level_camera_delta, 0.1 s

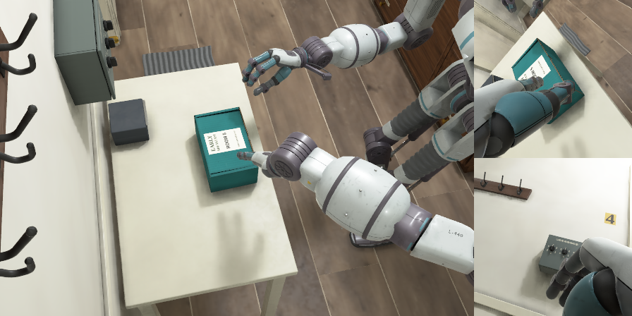R 68 1139 971, -73 40 -56, -43 -90 -8, 38, tips 21 29 153, 30 87 155, 5 88 155. L 74 1143 606, -20 92 -33, 33 -26 -91, 57, tips 88 -108 106, 47 -179 117, 8 -192 124. Base. Camera 1331, 1 85 53, 100 -1 0

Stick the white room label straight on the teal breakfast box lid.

R500501500500500500500t501500500i500499500m500500500 L503496491500500500499t499499500i500499499m500498497 B500500500
